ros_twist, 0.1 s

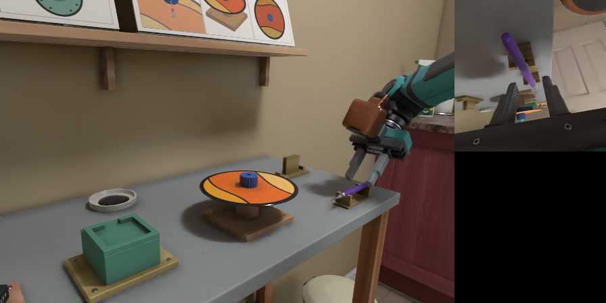R 470 -5 51, -16 69 -71, -98 -22 0, 36. Camera 38 544 265, 86 -45 -25, -46 -89 2

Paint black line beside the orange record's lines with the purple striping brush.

twist: {linear: {x: -0.002, y: 0.023, z: -0.020}, angular: {x: 0.00, y: 0.00, z: 0.00}}
gripper: {position: 0.036}
